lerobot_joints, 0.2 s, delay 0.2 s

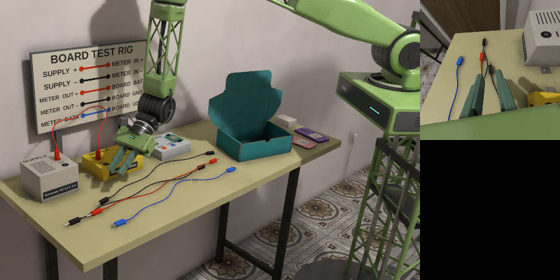R joints 4 66 110 124 49 1, 910 94 873, 51 60 -62, 78 -62 5, 23. Torso joints 857. Base. Camera 879 1272 1502, -18 -90 -40, -98 16 8
{"j1.pos": 3.9, "j2.pos": 65.8, "j3.pos": 110.0, "j4.pos": 123.7, "j5.pos": 49.3, "j6.pos": 1.0, "grip.pos": 23, "t1.pos": 856.7, "forward.pos": 0.0, "left.pos": 0.0, "turn_left.pos": 0.0}

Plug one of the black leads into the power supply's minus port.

{"j1.pos": 2.9, "j2.pos": 69.4, "j3.pos": 108.8, "j4.pos": 129.0, "j5.pos": 55.0, "j6.pos": 1.6, "grip.pos": 23, "t1.pos": 856.9, "forward.pos": 0.1, "left.pos": 0.1, "turn_left.pos": 0.0}
